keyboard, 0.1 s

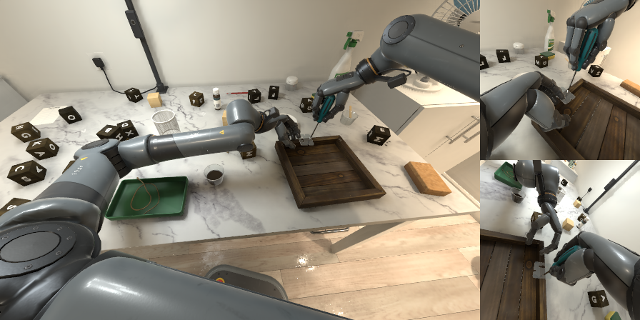R 265 301 442, 1 100 -2, -92 2 40, 1, tips 25 36 123, 25 62 126, 6 46 119, -14 43 56. L 184 373 408, 66 69 -29, -43 3 -90, 34, tips 17 -22 124, 26 -72 125, 6 -72 124, -15 -72 121. Base. Head 13 50. Camera 439, 0 76 65, 100 0 0

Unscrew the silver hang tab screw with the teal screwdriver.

R> a1 s1 e7 x1
